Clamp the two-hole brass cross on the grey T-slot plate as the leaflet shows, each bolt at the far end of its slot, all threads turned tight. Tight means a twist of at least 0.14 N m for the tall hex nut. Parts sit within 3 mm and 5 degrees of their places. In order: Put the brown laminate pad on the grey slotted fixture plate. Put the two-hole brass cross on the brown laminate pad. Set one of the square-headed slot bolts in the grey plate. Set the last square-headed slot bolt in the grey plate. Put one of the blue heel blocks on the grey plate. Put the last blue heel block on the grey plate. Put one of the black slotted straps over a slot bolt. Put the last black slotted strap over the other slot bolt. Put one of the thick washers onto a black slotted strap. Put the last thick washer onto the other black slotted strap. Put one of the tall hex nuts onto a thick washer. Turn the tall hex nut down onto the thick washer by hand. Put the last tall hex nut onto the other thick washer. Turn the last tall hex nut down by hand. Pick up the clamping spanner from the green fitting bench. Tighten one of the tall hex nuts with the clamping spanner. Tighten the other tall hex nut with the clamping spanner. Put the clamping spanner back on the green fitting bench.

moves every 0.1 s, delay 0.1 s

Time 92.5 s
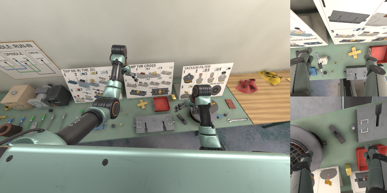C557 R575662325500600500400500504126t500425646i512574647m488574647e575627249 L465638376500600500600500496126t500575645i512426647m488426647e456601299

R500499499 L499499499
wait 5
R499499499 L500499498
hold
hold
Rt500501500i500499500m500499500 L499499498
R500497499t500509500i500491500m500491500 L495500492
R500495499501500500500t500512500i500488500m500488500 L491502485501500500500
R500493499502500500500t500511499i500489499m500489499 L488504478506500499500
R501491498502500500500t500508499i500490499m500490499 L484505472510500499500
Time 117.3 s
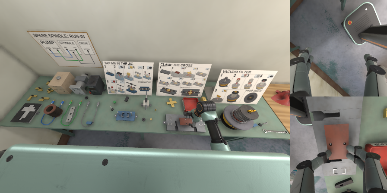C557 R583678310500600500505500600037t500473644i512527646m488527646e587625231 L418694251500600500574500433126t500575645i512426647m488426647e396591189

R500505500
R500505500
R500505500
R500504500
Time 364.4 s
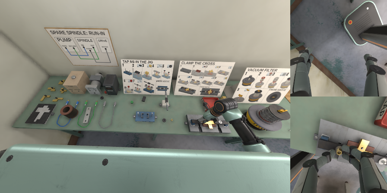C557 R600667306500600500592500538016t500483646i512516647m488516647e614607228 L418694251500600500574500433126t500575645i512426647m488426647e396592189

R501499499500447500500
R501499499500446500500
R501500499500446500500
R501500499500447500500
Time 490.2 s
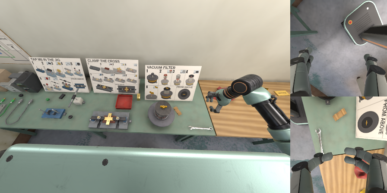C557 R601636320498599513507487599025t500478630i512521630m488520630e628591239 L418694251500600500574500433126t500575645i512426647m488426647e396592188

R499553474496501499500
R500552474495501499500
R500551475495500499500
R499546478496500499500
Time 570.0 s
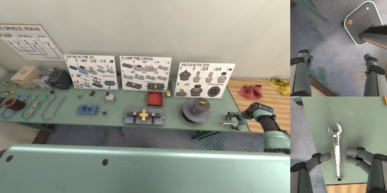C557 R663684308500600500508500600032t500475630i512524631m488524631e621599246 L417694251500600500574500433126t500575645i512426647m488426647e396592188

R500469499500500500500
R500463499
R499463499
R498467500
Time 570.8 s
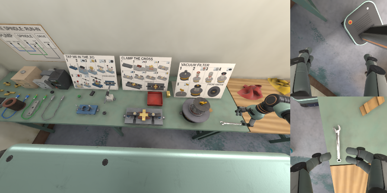C557 R663660308500600500508500600032t500475630i512524631m488524631e632582237 L417694251500600500574500433126t500575645i512426647m488426647e396592189

R500499499
hold
hold
hold
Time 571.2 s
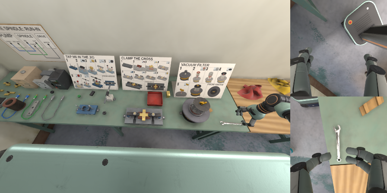C557 R663660308500600500508500600032t500475630i512524631m488524631e633581237 L417694251500600500574500433126t500575645i512426647m488426647e396592188

hold
hold
hold
hold
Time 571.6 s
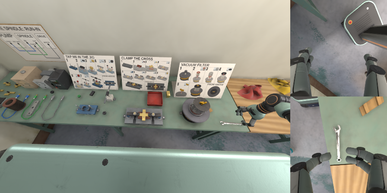C557 R663660308500600500508500600032t500475630i512524631m488524631e633581237 L417694251500600500574500433126t500575645i512426647m488426647e396592188

hold
hold
hold
hold
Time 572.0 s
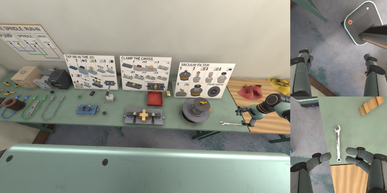C557 R663660308500600500508500600032t500475630i512524631m488524631e633581237 L417694251500600500574500433126t500575645i512426647m488426647e396592188

done
